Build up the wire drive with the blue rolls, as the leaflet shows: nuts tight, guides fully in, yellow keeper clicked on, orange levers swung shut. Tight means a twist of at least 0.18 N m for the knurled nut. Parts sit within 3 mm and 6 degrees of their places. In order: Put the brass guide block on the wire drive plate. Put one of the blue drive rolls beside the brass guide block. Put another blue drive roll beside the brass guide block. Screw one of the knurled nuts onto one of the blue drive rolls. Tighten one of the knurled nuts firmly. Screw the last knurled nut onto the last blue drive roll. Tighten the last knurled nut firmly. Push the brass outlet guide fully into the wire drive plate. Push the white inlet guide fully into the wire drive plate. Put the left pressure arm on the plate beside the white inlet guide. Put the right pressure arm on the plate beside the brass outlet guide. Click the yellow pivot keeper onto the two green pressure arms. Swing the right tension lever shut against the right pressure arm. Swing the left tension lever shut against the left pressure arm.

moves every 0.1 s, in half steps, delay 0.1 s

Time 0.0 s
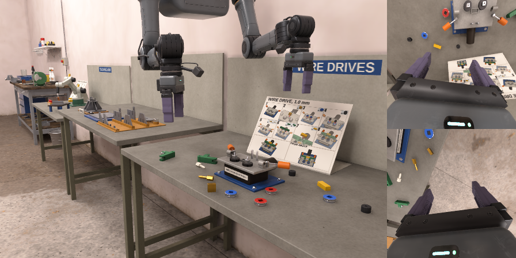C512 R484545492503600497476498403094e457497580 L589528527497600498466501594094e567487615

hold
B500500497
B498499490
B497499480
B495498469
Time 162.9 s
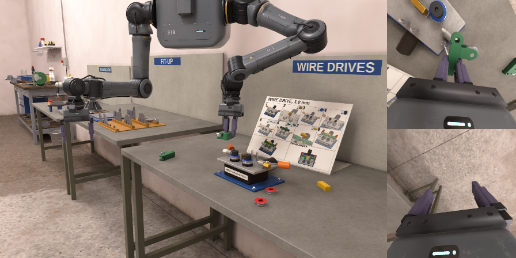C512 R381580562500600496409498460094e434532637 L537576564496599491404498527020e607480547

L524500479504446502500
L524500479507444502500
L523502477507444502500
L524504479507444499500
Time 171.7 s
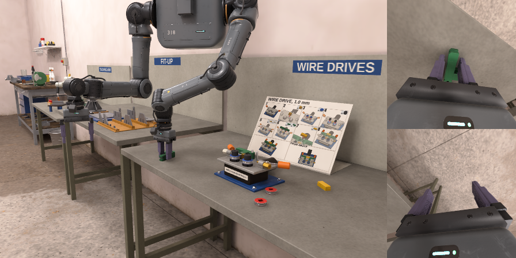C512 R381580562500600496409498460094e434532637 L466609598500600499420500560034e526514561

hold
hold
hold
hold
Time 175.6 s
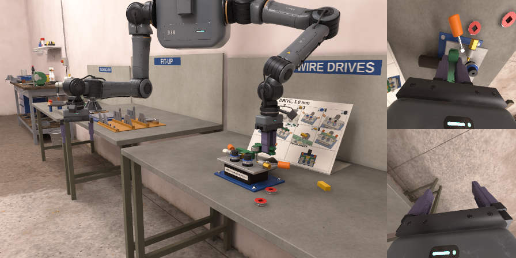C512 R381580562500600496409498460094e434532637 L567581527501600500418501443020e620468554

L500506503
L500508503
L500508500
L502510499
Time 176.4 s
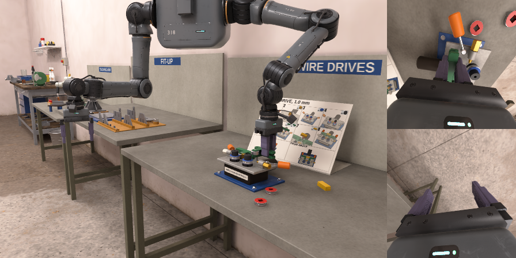C512 R381580562500600496409498460094e434532637 L567586528501600500418501443020e619470554

L500510500
L500510500
L500510500
L500510500
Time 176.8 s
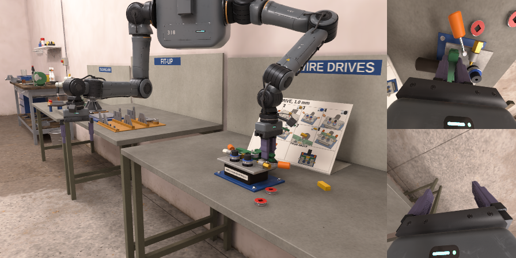C512 R381580562500600496409498460094e434532637 L567588528501600500418501443020e618471553

L500510500
L502510499
L500510497
L500508500
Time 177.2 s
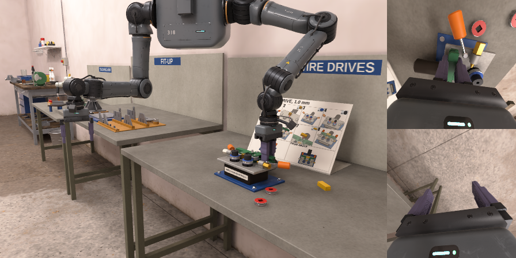C512 R381580562500600496409498460094e434532637 L567591528501600500418501443020e617473553

L500508500
L500508500
hold
L500498500
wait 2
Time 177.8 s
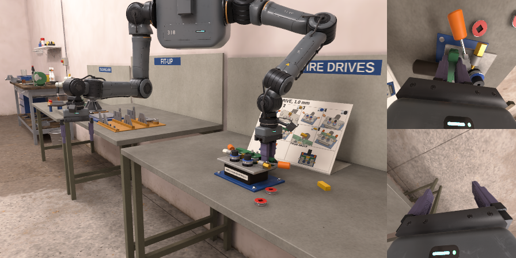C512 R381580562500600496409498460094e434532637 L567592528501600500418501443020e617473553

hold
L500500500
hold
L500500500500500500515
L500500500500500500507
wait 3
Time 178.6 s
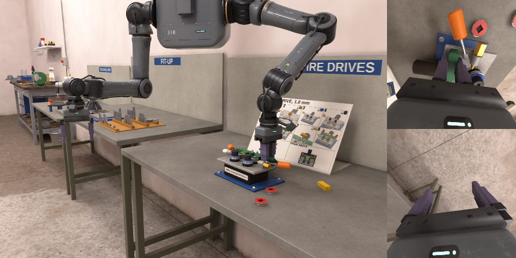C512 R381580562500600496409498460094e434532637 L566592528501600500418500443032e617473553

hold
L500494500
L500484500
L502470499
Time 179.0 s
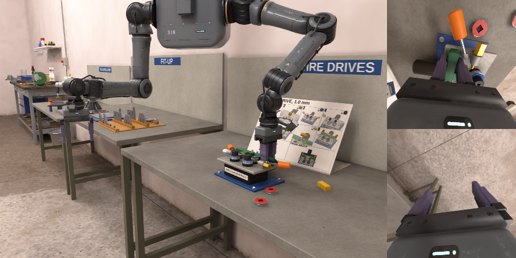C512 R381580562500600496409498460094e434532637 L567591528501600500418501443027e617472553

L500454500
L506446498497500500500
L512446496494502499500
L527458489489508496515
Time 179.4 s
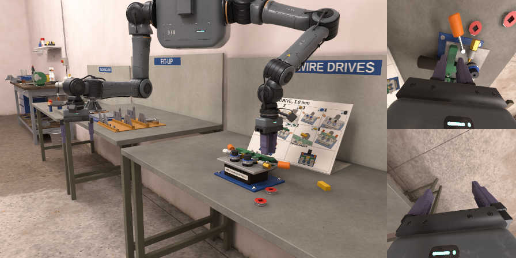C512 R381580562500600496409498460094e434532637 L567581528501600498418500443027e622467556

L548478480480514490500
L568498473476518488500
L582516472477522487500
L585526469482522486500
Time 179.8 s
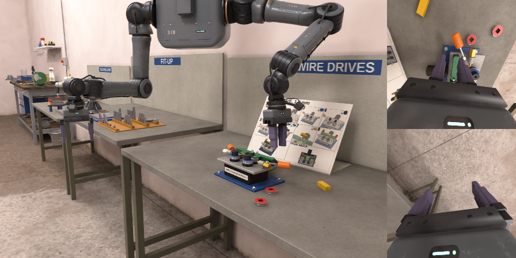C512 R381580562500600496409498460094e434532637 L579577523506598483412498453042e628462564

L584534471489522489500
L582540475494522492500
L578544477499520496500
L572548479504520499500
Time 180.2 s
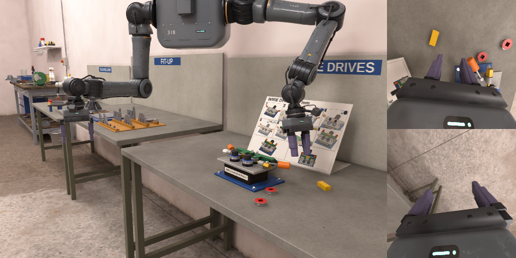C512 R381580562500600496409498460094e434532637 L598585516510596475405502469042e630462567

L565552480505520504500
L555548483504518505500
L541540488504512505500
L524530492502508503500
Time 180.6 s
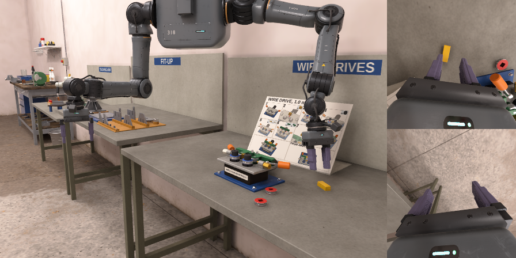C512 R382580562500600496409498460094e434532637 L611596512505597477402501482042e627466565

L510520497
L503512500e494504492
L501506502e495500491
L499502498
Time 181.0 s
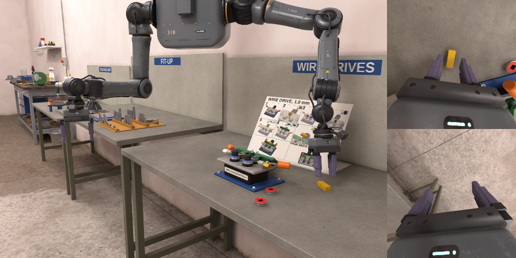C512 R381580562500600496409498460094e434532637 L614600512503597478401500485042e626468563

hold
L500500500
hold
hold
L498508501500500500492
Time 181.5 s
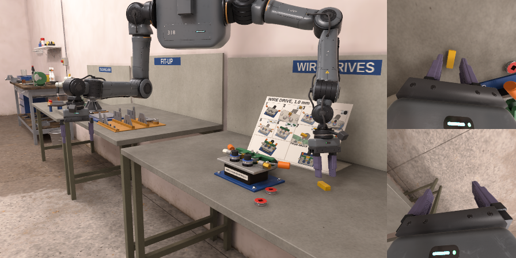C512 R381580562500600496409498460094e434532637 L614600511503597478401500485042e626468563

L498514501500498500500
L500522503
L501526502500498500500
L500528503500498500500
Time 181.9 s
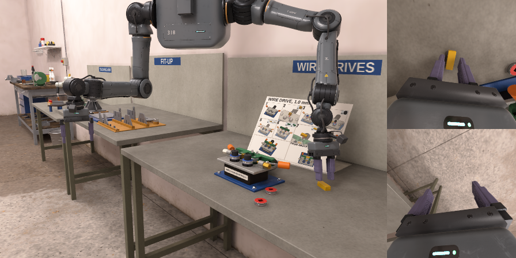C512 R381580562500600496409498460094e434532637 L613605512504597478401500483034e624471562

L498524501
L501518502
L500512500
L502506499
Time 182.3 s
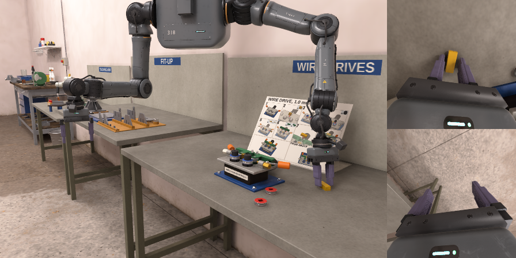C512 R381580562500600496409498460094e434532637 L613609512504597478401500483034e622474561

hold
hold
L498500501500500500466
hold
hold
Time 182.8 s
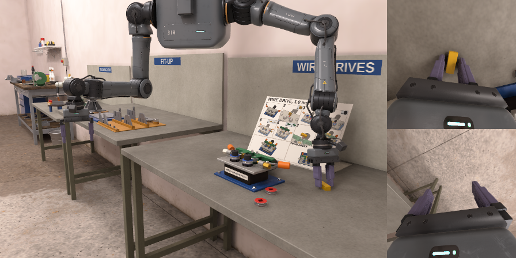C512 R381580562500600496409498460094e434532637 L613609512504597478401500483034e622474560

hold
hold
hold
hold
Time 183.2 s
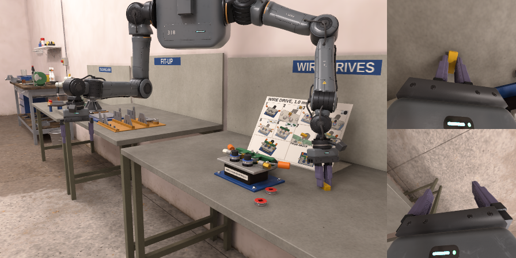C512 R381580562500600496409498460094e434532637 L613609512504597478401500483019e622474560

hold
L497488500
L491474502499498498500
L479458509495494496500
L462446519492490493500
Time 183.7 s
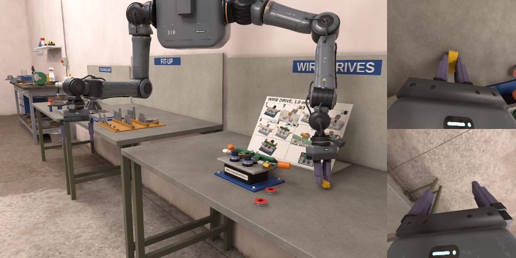C512 R381580562500600496409498460094e434532637 L611604513505597476402501481019e625470562

L442440530488484491500
L425438533487482493500
L417442539489482499500
L411446541491482505500
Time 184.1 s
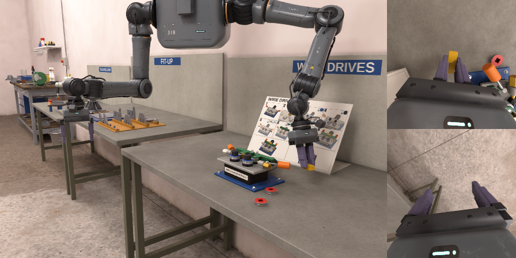C512 R381580562500600496409498460094e434532637 L596590520513594469405503469019e629464567

L408452544496482508500
L404456546501482512500
L403462548506480511500
L404470549509478508500e468526456
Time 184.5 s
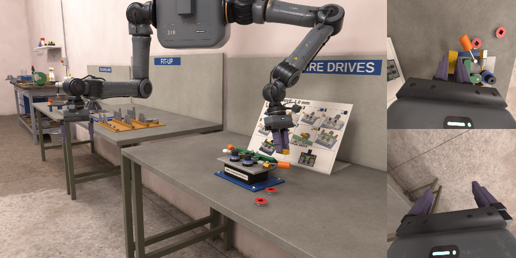C512 R382580562500600496409498460094e434532637 L575580531510595470411496455019e628465565

L412482546514480505500
L425494538513482500500
L451506528510488497500
L472516516507492499500
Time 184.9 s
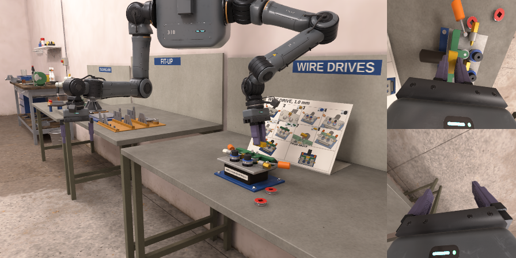C512 R381580562500600496409498460094e434532637 L559578540512597479417499444019e617474554

L489518506504496499500
L498514501
L498510501
L500506500
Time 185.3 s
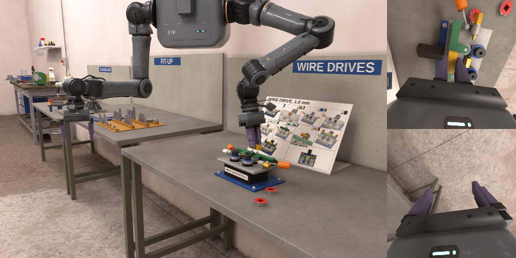C512 R381580562500600496409498460094e434532637 L557581540513597481418500443019e615476553

L500504500
hold
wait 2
L501500502
L502504503
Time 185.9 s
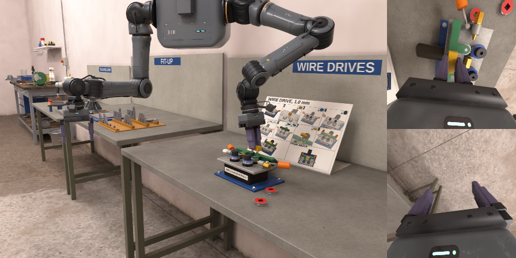C512 R381580562500600496409498460094e434532637 L557582540513597481418500443019e615477553

L501508504
L500510503
L500508500
L502508499
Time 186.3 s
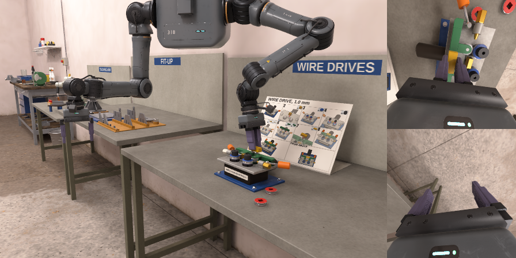C512 R381580562500600496409498460094e434532637 L558584541513597481418500443019e615477553

L500510500
L500510500
L500506500
hold
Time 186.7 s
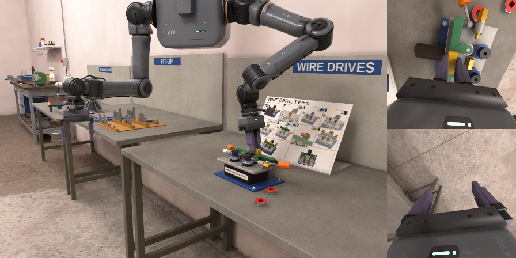C512 R381580562500600496409498460094e434532637 L557585541513597481418500443019e614478553

hold
L502502499
L500500497
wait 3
L500502497498500501515
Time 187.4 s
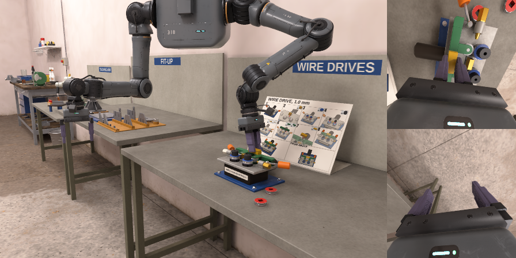C512 R381580562500600496409498460094e434532637 L557585541513597481418500443019e614478553

L500502497498500501513
hold
hold
L500502497500500500500
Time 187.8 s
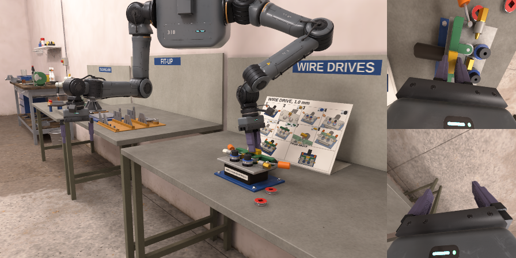C512 R381580562500600496409498460094e434532637 L557585541513597481418500443023e615478553

hold
hold
hold
L500486500
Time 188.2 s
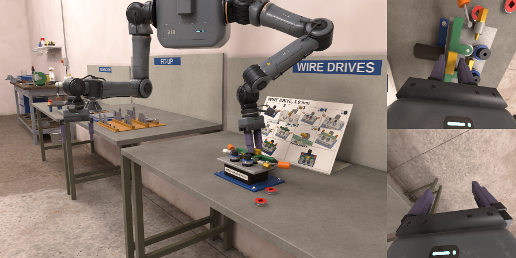C512 R381580562500600496409498460094e434532637 L557586540513597481418500443032e614478553

L500472500
L504460492498500501500
L508454478494500502467
L519468452490502503500
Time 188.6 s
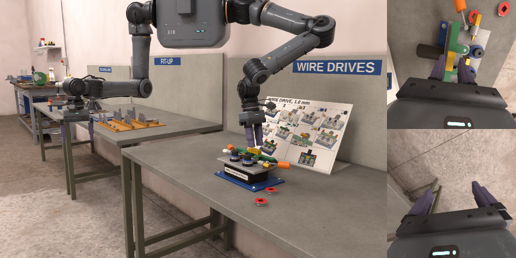C512 R381580562500600496409498460094e434532637 L558577538512597479418497443032e617474554

L529492427488502504500
L537512408485502504500
L540522395484502502500
L543528396486500501500
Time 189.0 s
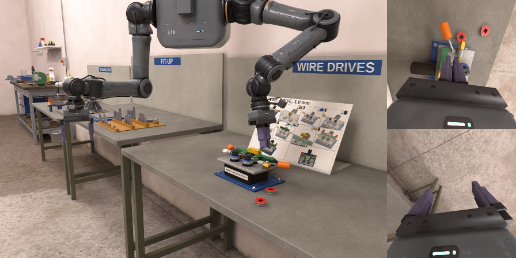C512 R382580562500600496409498460094e434532637 L566579519509595469417490445000e621470557

L539532404490500500500e491504489
L532538427493500501500e485510484
L520544451494500499500
L515544483
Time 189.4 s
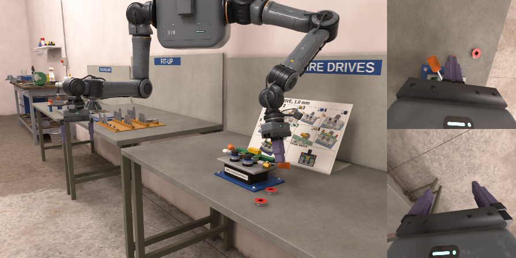C512 R381580562500600496409498460094e434532637 L573587502510593464418487445000e619472555

L511540507
L517526522
L523512530
L525504536
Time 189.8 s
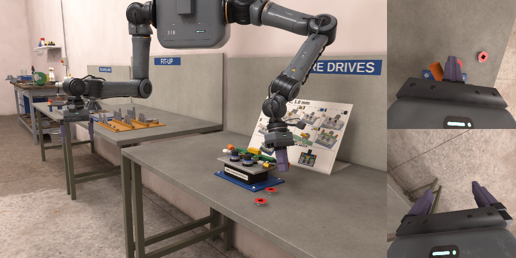C512 R381580562500600496409498460094e434532637 L576593506510593463418487445000e619474556

L526504540
L520504542
L513502543
L505500539
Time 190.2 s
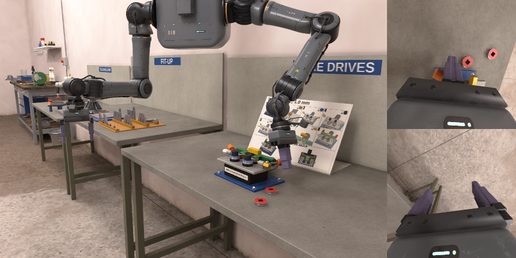C512 R381580562500600496409498460094e434532637 L581593515510593463417487445000e623471561

L499500534
L496500528
L496500521
L494500512
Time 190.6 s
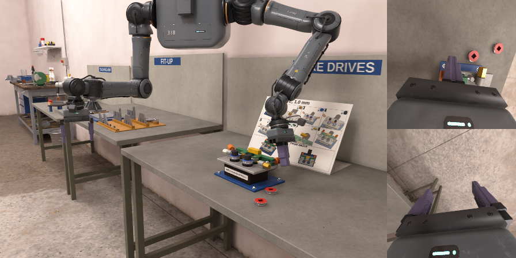C512 R381580562500600496409498460094e434532637 L580593521510593463418487445000e625471563

L493502508
hold
hold
L498502501
L502498496
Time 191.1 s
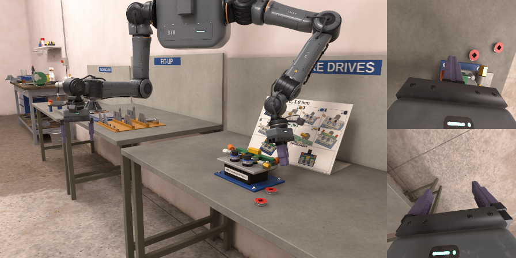C512 R382580562500600496409498460094e434532637 L580593521510592463417487445000e625471563

L505484491
L507464487
L498446497500496503500
L481436515501492504500
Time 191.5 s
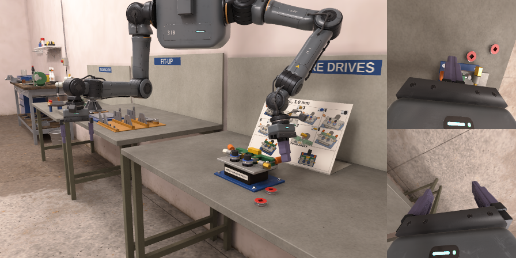C512 R382580562500600496409498460094e434532637 L581586520509593463418486444000e627466565

L460438536503484508500
L440446554504476515500
L425456566503472518500
L418468574505470519500
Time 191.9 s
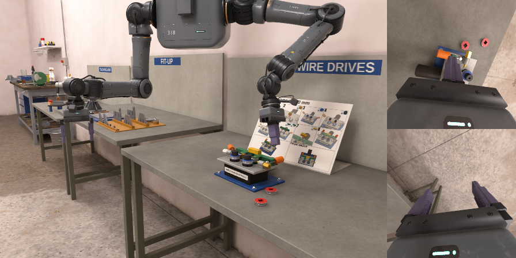C512 R382580562500600496409498460094e434532637 L569573531506594467430480431000e629463566

L413482577506468521500e478524472
L410496577507468522500
L410510577507468522500
L413522580510466520500
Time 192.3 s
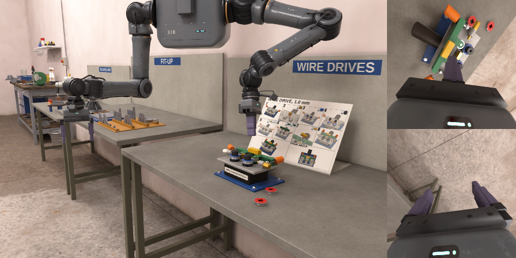C512 R381580562500600496409498460094e434532637 L549572548498596472453474416000e623471560

L416534578511466517500
L420544570508468514500e443580476
L434552562507474512500e446568489
L447554549506480508500e456558496
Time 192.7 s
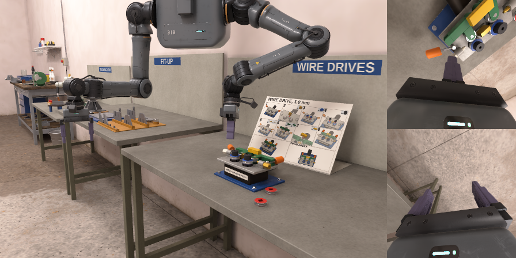C512 R381580562500600496409498460094e434532637 L532581564493597477477476406000e610488555

L471554530504486505500e471538502
L489552516e487516500
L513538507501498502500
L526524505
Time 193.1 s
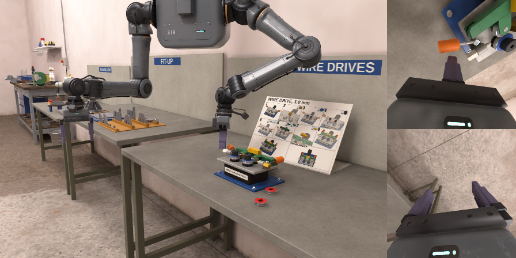C512 R381580562500600496409498460094e434532637 L529592569492597479484478404000e606493555

L538512506
L543502510
L548500506
L547500502
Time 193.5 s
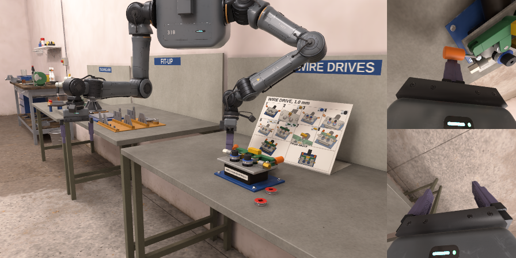C512 R381580562500600496409498460094e434532637 L538593570492597479484478404000e612488557

L540500497
L534500494
L525500490
L520500490
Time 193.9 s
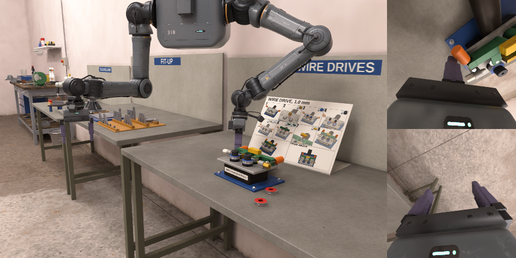C512 R381580562500600496409498460094e434532637 L546593569492597479484478404000e617483560

L513500490e503490498
L508500491
L508500491
hold
